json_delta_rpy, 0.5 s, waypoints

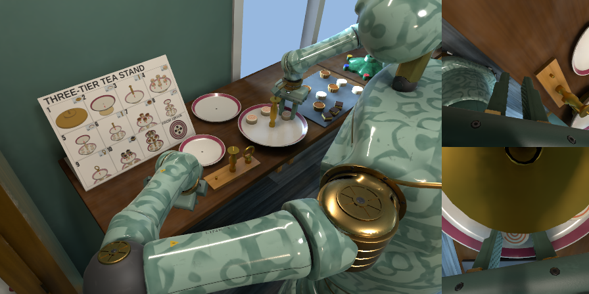R 404 -375 56, 0 0 -100, 100 -5 0, 36. L 442 142 86, 14 -39 -91, 31 -85 42, 18. Base. Camera 87 555 752, 41 -62 -67, -84 -55 0

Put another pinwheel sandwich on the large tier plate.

{"right": {"position": {"x": 0.0, "y": -0.7, "z": 0.9}, "rotation": {"roll": 0.0, "pitch": 0.0, "yaw": 0.1}, "grip": 0.47}, "left": {"position": {"x": 0.2, "y": 0.0, "z": -0.1}}}
